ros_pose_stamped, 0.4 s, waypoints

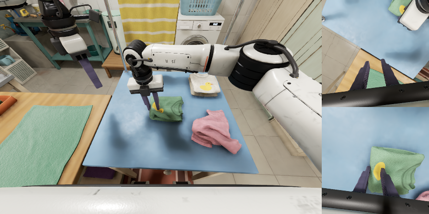R 464 36 817, 0 -15 -99, -3 -99 14, 32. L 484 256 956, 0 0 -100, -79 -62 0, 36. Base. Head 0 52. Camera 145 0 1228, 61 0 -79, 0 -100 0
right_pose: {position: {x: 0.4643, y: 0.0360, z: 0.8173}, orientation: {x: 0.997, y: -0.017, z: 0.001, w: 0.073}}
right_gripper: {position: 0.0316}
left_pose: {position: {x: 0.4838, y: 0.2560, z: 0.9556}, orientation: {x: 0.900, y: -0.437, z: 0.000, w: 0.000}}
left_gripper: {position: 0.0360}
base: {forward: 0.0000, left: 0.0000, turn_left: 0.000}
head: {pan: 0.001, tilt: 0.909}

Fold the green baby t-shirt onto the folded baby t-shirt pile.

right_pose: {position: {x: 0.4643, y: 0.0301, z: 0.8158}, orientation: {x: 0.997, y: -0.017, z: 0.000, w: 0.073}}
right_gripper: {position: 0.0118}
left_pose: {position: {x: 0.4839, y: 0.2562, z: 0.9554}, orientation: {x: 0.900, y: -0.437, z: 0.000, w: 0.000}}
base: {forward: 0.0001, left: 0.0000, turn_left: 0.000}
